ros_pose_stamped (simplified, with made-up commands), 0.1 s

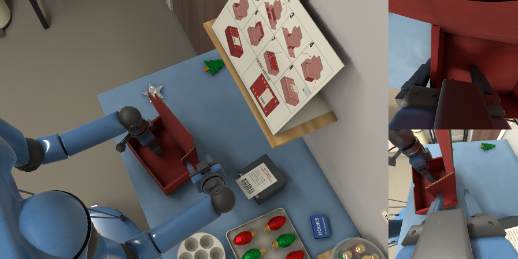R 486 -133 149, 30 74 -60, 95 -29 11, 52. L 454 84 16, 17 -5 -98, -16 -99 2, 93. Base. Camera 148 -522 1479, 28 32 -90, 71 -70 -3
right_pose: {position: {x: 0.4861, y: -0.1330, z: 0.1490}, orientation: {x: -0.705, y: -0.552, z: -0.386, w: 0.222}}
right_gripper: {position: 0.0524}
left_pose: {position: {x: 0.4545, y: 0.0839, z: 0.0155}, orientation: {x: 0.993, y: -0.079, z: 0.090, w: 0.020}}
left_gripper: {position: 0.0926}
base: {forward: 0.0000, left: 0.0000, turn_left: 0.000}

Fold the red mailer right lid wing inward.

right_pose: {position: {x: 0.5001, y: -0.1102, z: 0.1424}, orientation: {x: -0.689, y: -0.577, z: -0.343, w: 0.274}}
left_pose: {position: {x: 0.4516, y: 0.0862, z: -0.0026}, orientation: {x: 0.993, y: -0.082, z: 0.087, w: 0.006}}
left_gripper: {position: 0.0935}
